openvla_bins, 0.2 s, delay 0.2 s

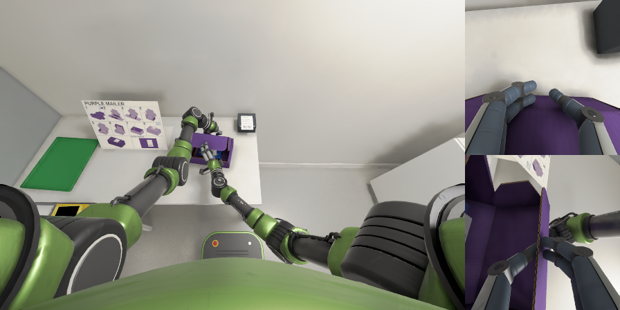R -141 -47 863, -43 -89 17, -20 -9 -98, 0, tips 0 -10 145, 12 6 145, -12 6 145. L -115 -132 1028, 6 19 98, 98 18 -9, 20, tips 0 19 146, 12 -18 146, -12 -18 146. Base. Head 0 60. Camera 906, 0 -50 -87

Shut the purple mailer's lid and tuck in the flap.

130 130 134 101 127 128 1 128 123 129 128 131 129 128 132 128 128 128 128 128 128 128 40 128 128 128 128 128 128 128 128 128 128 128 128 128 128
